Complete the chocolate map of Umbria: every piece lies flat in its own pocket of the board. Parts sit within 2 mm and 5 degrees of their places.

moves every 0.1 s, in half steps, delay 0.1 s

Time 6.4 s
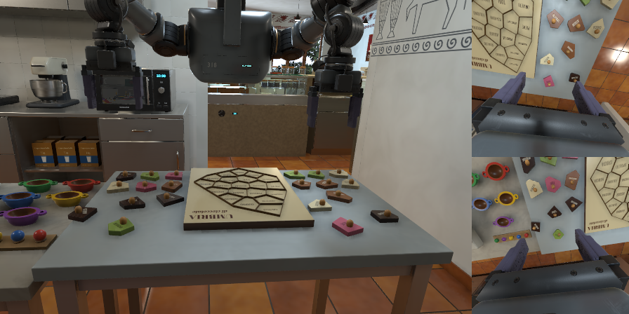C517 R426525421500600500600500510094e390440484 L555534427500600500600500510094e587445492

hold
B505500500
B516500500
B531501500
B545501499
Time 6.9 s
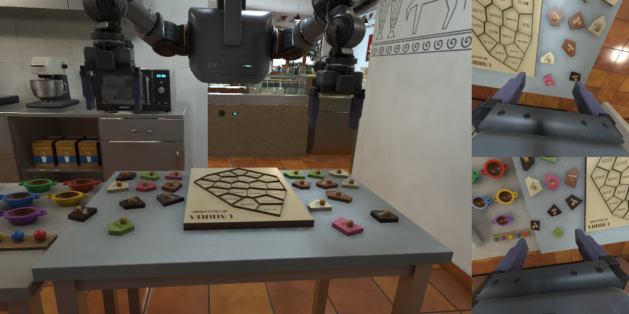C517 R426526417500600500600500510094e390440481 L556534423500600500600500510094e587445489

B554501499
B556502499
B552502499
B544501500
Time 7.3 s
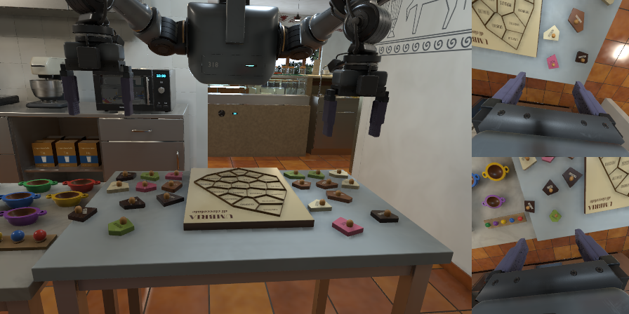C517 R429525393500600500600500509094e392440459 L558534399500600500600500509094e590445467

B532500500
B516500500
hold
hold
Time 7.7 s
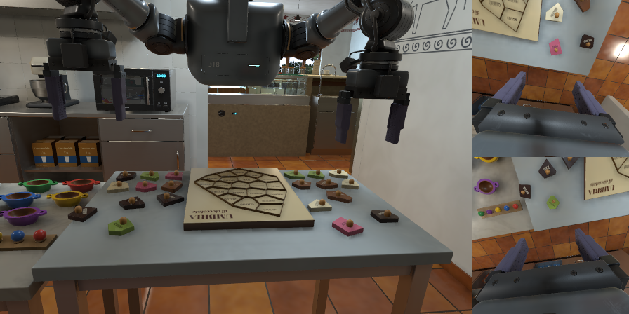C517 R430525381500600500600500509094e394440445 L559533387500600500600500509094e591445452

hold
hold
hold
hold
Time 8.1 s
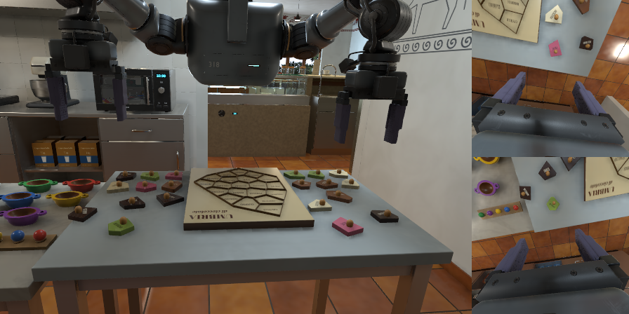C517 R430525382500600500600500509094e394440445 L559534388500600500600500509094e591445453

R500498500 L500498500
R500490500e500492500 L500490500e500492500
R500478500e500478500 L500478500e500478500
R500464498e500464500 L500464498e500464500
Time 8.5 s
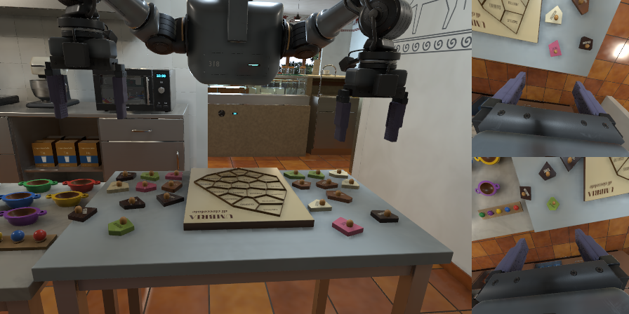C517 R430524382500600500600500509094e394439445 L559532388500600500600500509094e591444453

R500454500e500456500 L500454500e500456500
R500448500e502452502 L500448500e500452502
R500454500e502456500 L500454500e500456502
R500460500e500460500 L500460500e500460500
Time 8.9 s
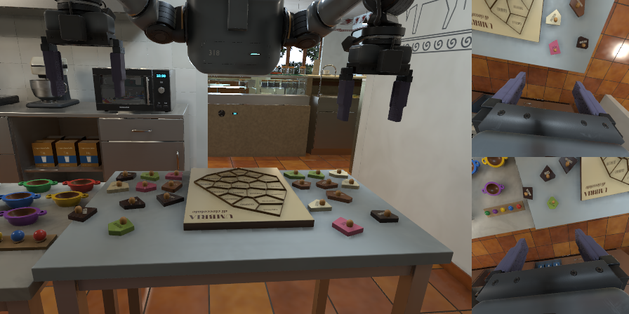C517 R430513382500600500600500509094e394430445 L559522388500600500600500510094e591435453

R500458500e500460500 L500460500e500460500
R500460500e500460500 L500460500e500460500
R500460500e500460500 L500460500e500460500
R500462500e500460500 L500462500e500462500
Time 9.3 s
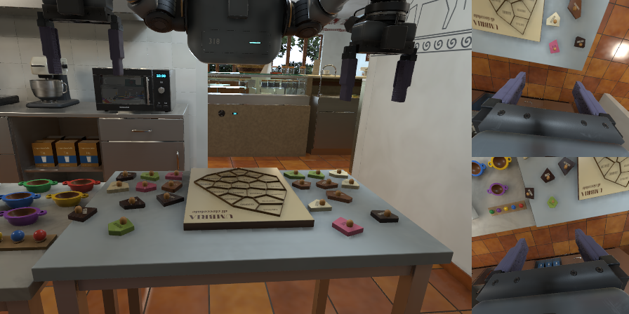C517 R430504382500600500600500509094e394421445 L559513388500600500600500509094e591426453

R500462500e500462500 L500464500e500462500
R500466500e498464500 L500466500e500464500
R500472500e498466498 L500472500e500466498
R500486500e498478498 L500486500e500480498
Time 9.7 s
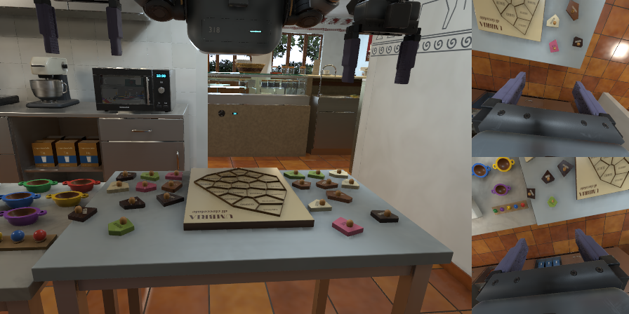C517 R430496382500600500600500509094e394412445 L559505388500600500600500509094e591417453

hold
hold
R500498500
hold
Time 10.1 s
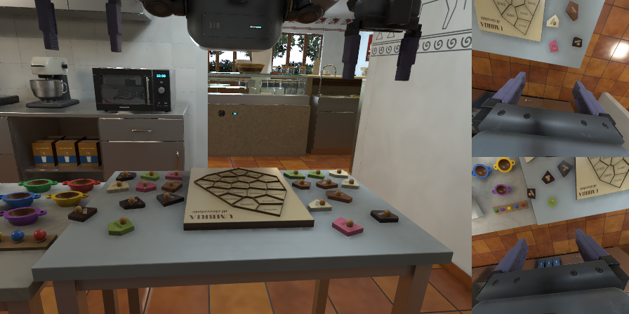C517 R430496382500600500600500509094e394410445 L559504388500600500600500509094e591415452

hold
R497508504500492500500 L501506506500508500500
R490522508500482500500 L505518517500518500500
R480546518500462500500 L508540538500538500500
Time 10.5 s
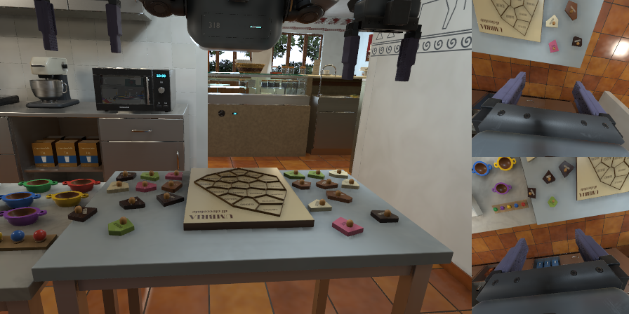C517 R430497382500600500599500514094e394410445 L560505389500600500600500505094e592415453

R470570525500442500460 L511560555500558500460
R465588532500428500460e454548507 L514576570500570500460e553528521
R462594535500422500460e447566508 L517582575500576500460e557540522
R462594535500418500460e449570512 L517582577500578500460e554550523
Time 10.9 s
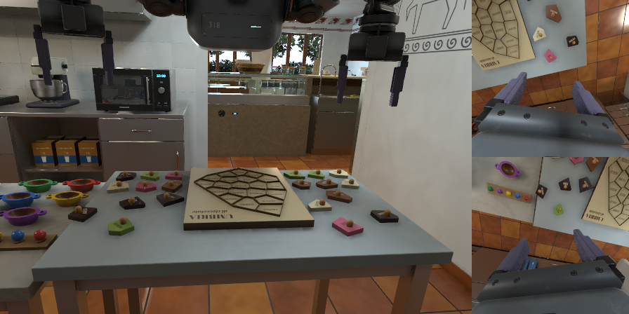C517 R423513388500600500583500556082e387416447 L562519402500600500592500461083e601419456

R463594533500418500460e456564514 L517582577500580500460e547552522
R460596535500420500473e460562516 L515584575500580500472e544552523
R460596535500418500500e461564519 L517584575500580500500e544560525
R460596535500418500500e465566519 L517584577502580500500e549574532
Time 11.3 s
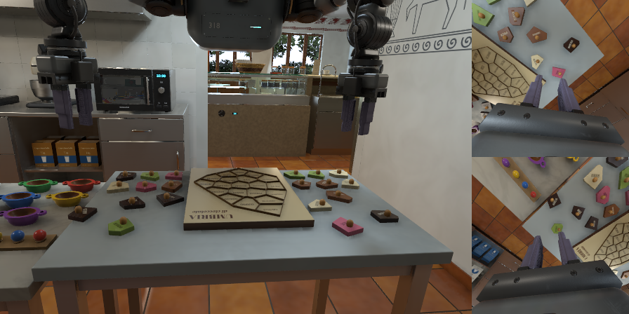C517 R414534396500600500535500594033e377431449 L566538418500600500553500415033e612430461

R461596533500420500500e471558521 L517582577500578500500e542574533
R463600531500424500500e481556514 L514590570500574500500e533568529
R468606528498432500500e489560512 L512596560500566500500
R478608520498452500500e496562507 L510600543500546500500
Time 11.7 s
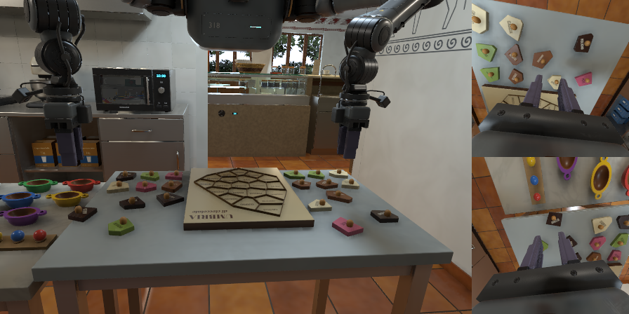C517 R406556403500600501477499597033e371444453 L569557434500600500499500400033e620445468

R488604510500476500500e512560492 L506598522500522500500e495566503
R498578502500490500500 L503578507500508500500e495560503
R500550500 L502552502
R500526500 L498526498
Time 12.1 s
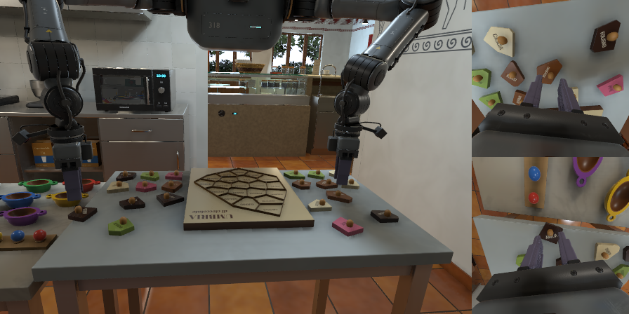C517 R404576405500600501460499592033e373457452 L571576439500600501482501402033e620458469

R500512500
L500502500
hold
R500500500
hold
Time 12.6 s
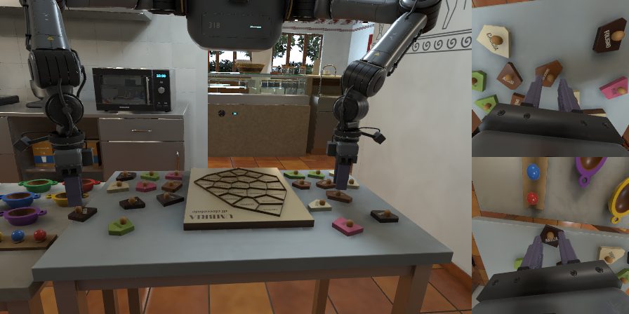C517 R404579405500600500460500592033e374459451 L571578439500600500482500402033e619461468

L500500498
L500508500
L498520500
L498526502
L500528502500500500478
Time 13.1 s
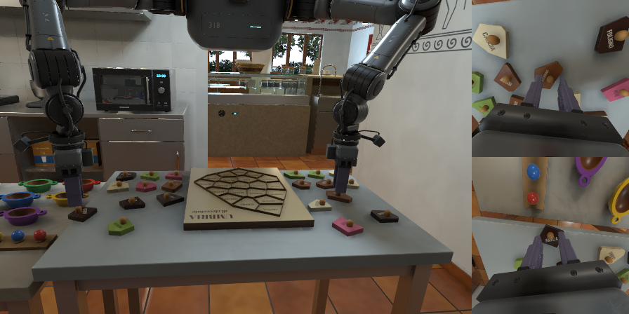C517 R404579405500600500460500592033e374459451 L570581439500600500483500402033e618462468

L500518500
L500508500
hold
hold
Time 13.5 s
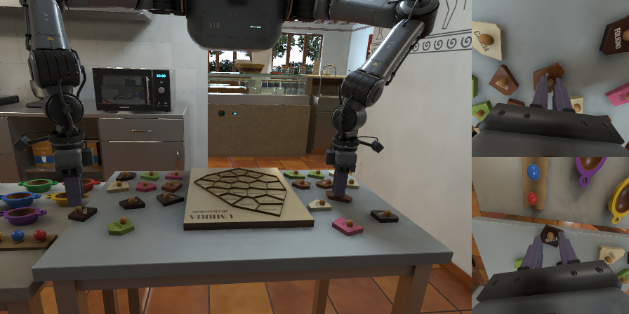C517 R404579405500600500460500592033e374459451 L570585439500600500483500402014e617464467

hold
L500498500500500500496
L500484500
L496462497
L476444489500492500500
L445436481500484500500e479474471
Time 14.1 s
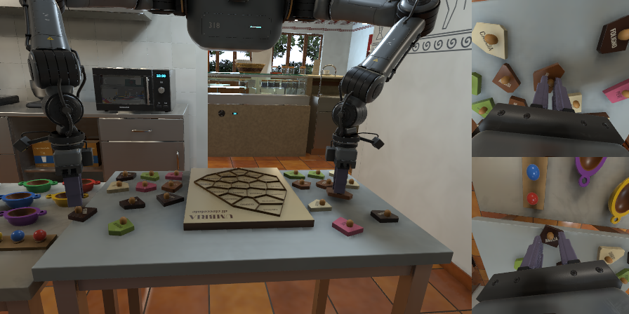C517 R404579405500600500460500592033e374459451 L570581439500600500483500402014e618462468

L416450471500476500500e453486450
L399474463500468500500e429504437
L390490461500464500500
L387496463500466500500
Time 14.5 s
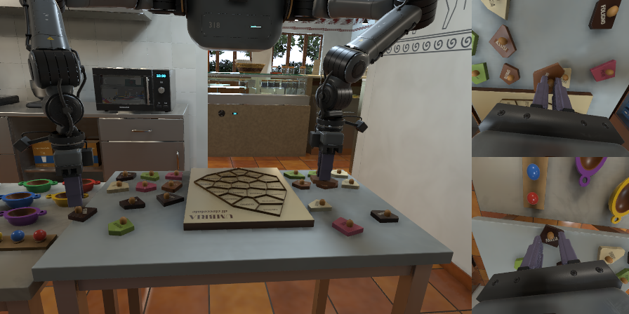C517 R404579405500600500460500592033e374459451 L554570433500600500500500400014e609460458

L389500463500466500500
L391500462500466500500
L409504467500472500500
L431510476500478500500e433514478
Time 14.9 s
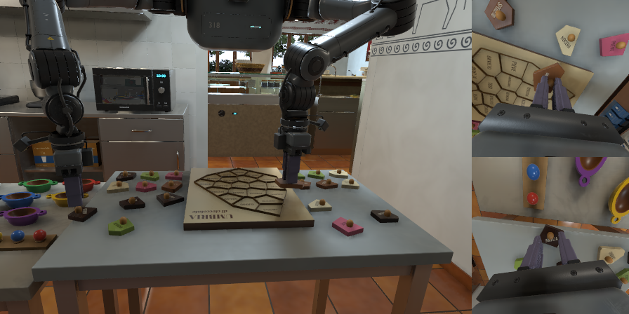C517 R404579405500600500460500592033e374459451 L529570424500600500526500404014e589465447

L460520486500486502500
L483526492
L498522500
L500512500
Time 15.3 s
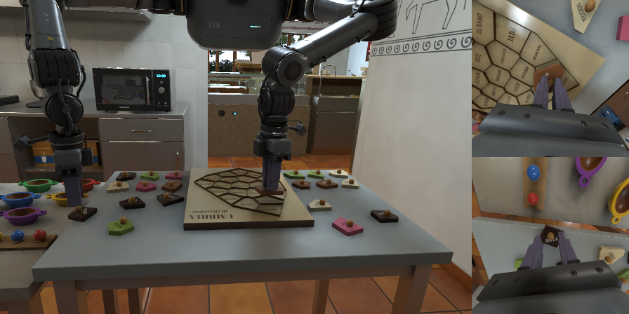C517 R404579405500600500460500592033e374459451 L519574421500600500537500407014e579469445

hold
hold
R502510502 L500508500
R504522503 L498516498
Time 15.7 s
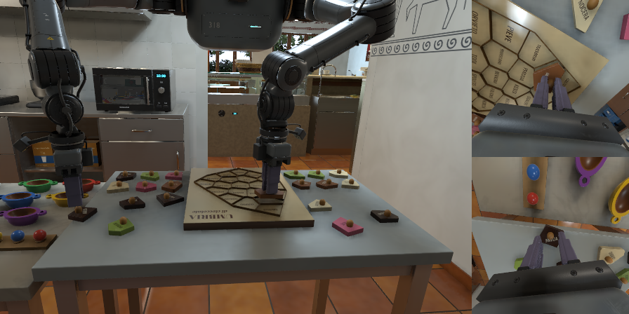C517 R404579405500600500460500592033e374459451 L519575421500600500537500407014e579470445

R504526503 L500520500
R500524500500500500478 L500518500500500498519
R500514500
R500504500
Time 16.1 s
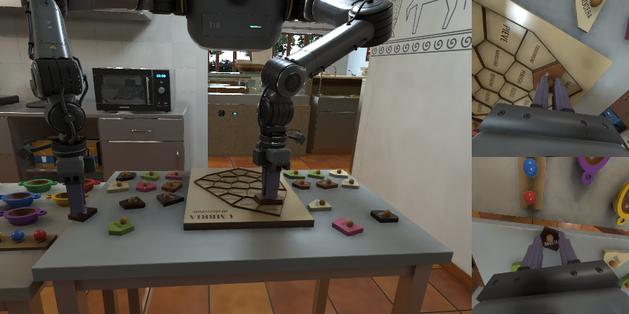C517 R404584406500600500460500592033e376462450 L519579421500600500537500407014e577472445

hold
hold
hold
R500496500 L500498500
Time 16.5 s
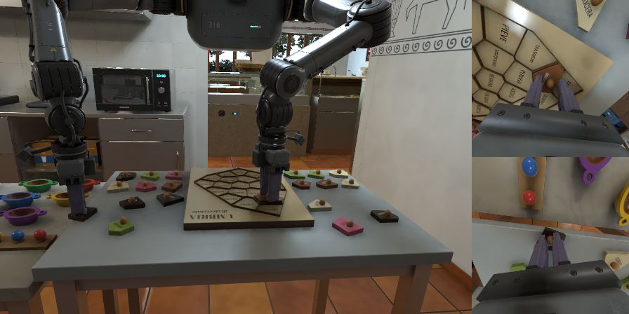C517 R404584406500600500460500592014e376462450 L519580421500600500537500407033e577472445

R502478500500500500496 L502486500
R507456504500498500500 L504474499
R533442517500490500500 L519474496
R560440535500480500500 L538482493
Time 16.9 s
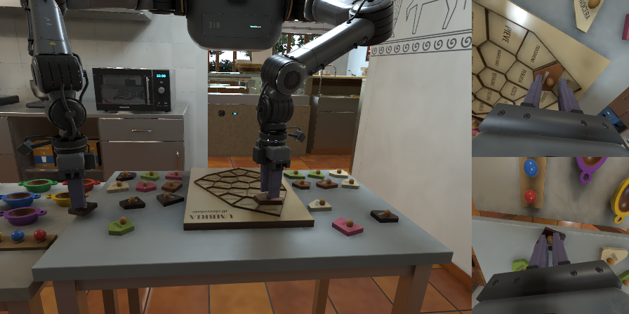C517 R405580406500600500460500592014e374459451 L519577420500600500537500407033e578471445

R588458550500472500500e504478493 L557490491
R601478557500468500500e521488478 L563496490
R606492560502466500500e533498468 L567500491
R606498562502466500500e544508462 L567502491
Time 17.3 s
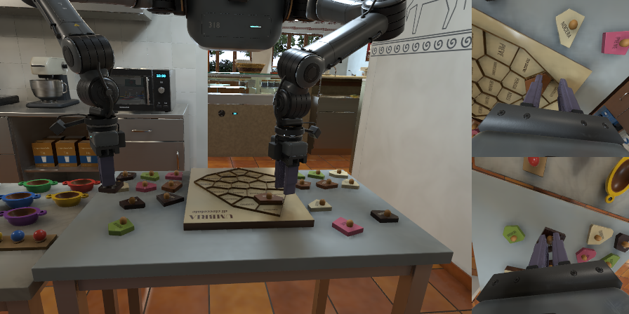C517 R422570416500600499443500582014e375455450 L530574419500600500537500407033e587468447

R608500561500464500500e553514460 L568500489e543484517
R606502560500464498500e564516456 L566500489e541484519
R606502562502466498500 L566500489e541488521
R606500562500466500500 L567500491e537490520
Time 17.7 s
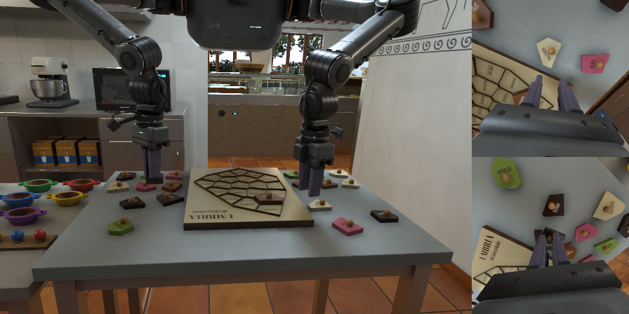C517 R446570429500600500423500564014e387457441 L545574416500600500537500407033e596465451

R608498561500466500500 L567500491e536488522
R608500561500466500500 L565500491e534490521
R606500560500466500500 L566500489e534490523
R604500560500466500500 L566500489e529492520
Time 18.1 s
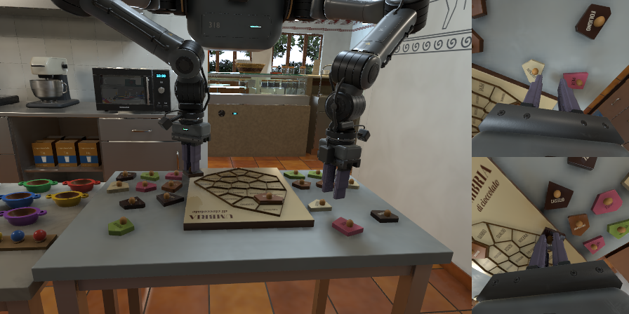C517 R469570443500600500409500542014e408461432 L559574415500600500537500407033e604463455

R606500560500466500500 L568500489e527490520
R606500560500466498500 L567500491e525492519
R606500562502466500500 L567500491e525492519
R600500559500466500500 L563502490e519494516
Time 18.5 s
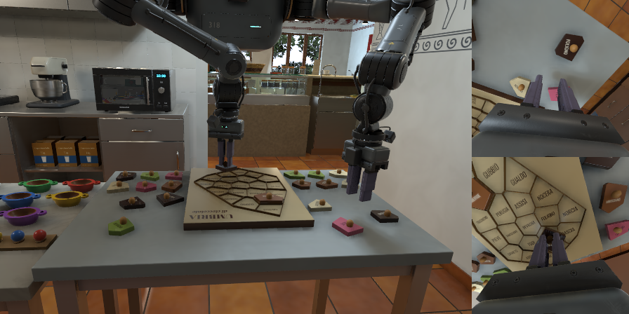C517 R493570456500600500401500516014e434466429 L574574412500600500537500407033e610461460

R582504547500472500500 L563506490e516498513
R559512532500480500500 L557512491
R529522518 L540520494
R509526506 L526520495
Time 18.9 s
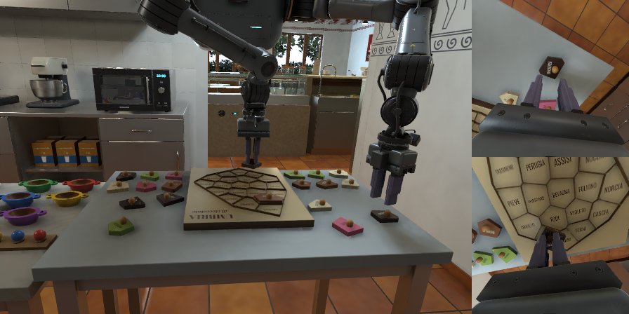C517 R511571467500600500400500495014e455470433 L588576410500600500537500407033e614461463

R500520500500500498500 L511516496
R500508498 L502508498
R498502498
hold
